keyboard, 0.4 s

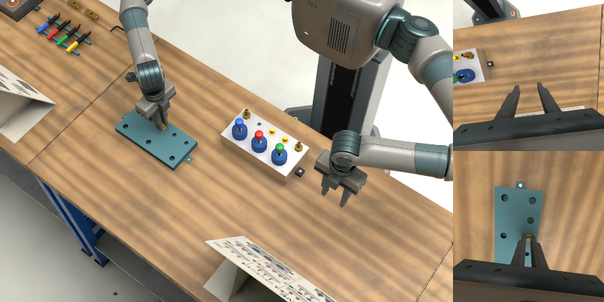R -279 1662 1069, 0 100 0, 65 0 76, 12. L 232 1539 742, 0 100 0, 79 0 -62, 48. Base. Camera 1701, -4 86 50, 100 4 0

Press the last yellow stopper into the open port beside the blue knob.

R> d6 r26 s1 q1 x12
